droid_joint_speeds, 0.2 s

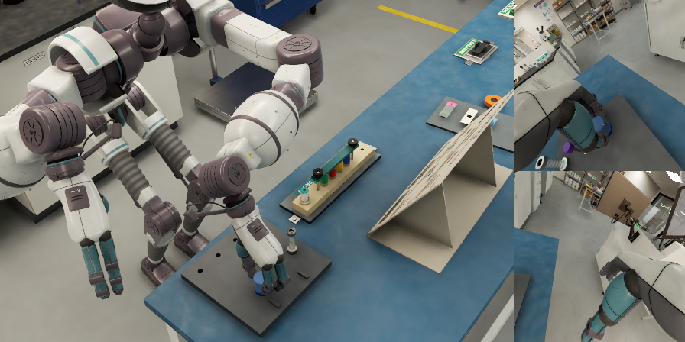R joints 125 74 -54 100 -114 101 -134, 703 -563 296, 0 1 -100, 86 -50 -1, 119, tips 21 -14 152, 30 130 154, 6 130 155. L joints 130 -4 -92 73 60 -79 77, 824 -302 60, -2 -1 -100, -100 4 1, 31, tips 21 -30 153, 34 -81 154, 9 -83 155. Torso joints 292. Base. Camera 1399 -837 1116, -53 51 -68, 74 67 -7

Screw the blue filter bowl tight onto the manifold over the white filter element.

[0.00, 0.00, 0.00, 0.00, 0.00, 0.00, 0.00, 0.00, 0.000, 0.000, 0.000, 0.000, 0.000, 0.000, 0.000, 0.000, 0.000, 0.00, 0.00, 0.00, 0.00, 0.00, 0.00, 0.00, 0.74, -0.001, -0.005, 0.001, 0.000, -0.015, 0.001, -0.003, 0.008, 0.004, 0.000, 0.000, 0.000, 0.00]
